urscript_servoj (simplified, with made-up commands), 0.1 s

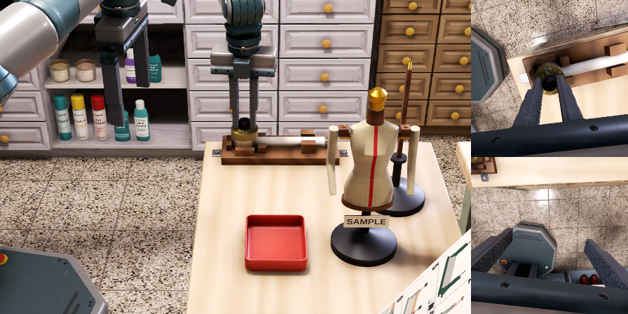R joints 115 35 -88 112 -65 98 -101, 503 -142 255, 0 0 -100, 0 -100 0, 128. L joints 96 25 -92 88 95 -90 -22, 655 101 84, 0 0 -100, 100 8 0, 25. Torso joints 568. Camera 958 -1268 924, -19 81 -55, 98 22 -2
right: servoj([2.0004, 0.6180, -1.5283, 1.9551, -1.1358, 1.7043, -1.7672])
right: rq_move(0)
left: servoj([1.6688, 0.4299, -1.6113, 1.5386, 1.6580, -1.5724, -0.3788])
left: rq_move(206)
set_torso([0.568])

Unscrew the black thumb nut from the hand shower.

right: servoj([2.0018, 0.6178, -1.5275, 1.9540, -1.1345, 1.7055, -1.7677])
left: servoj([1.6818, 0.4290, -1.6298, 1.5391, 1.6710, -1.5591, 0.2314])
left: rq_move(255)
